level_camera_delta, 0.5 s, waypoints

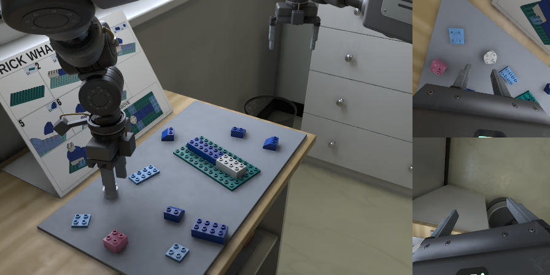R 255 511 1234, 0 100 0, 100 0 -2, 110. L -181 572 682, 0 100 0, 20 0 98, 46. Base. Camera 637, 0 56 83, 100 0 0

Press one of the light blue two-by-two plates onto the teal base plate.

R500500500 L436510443500477501500 B500500500
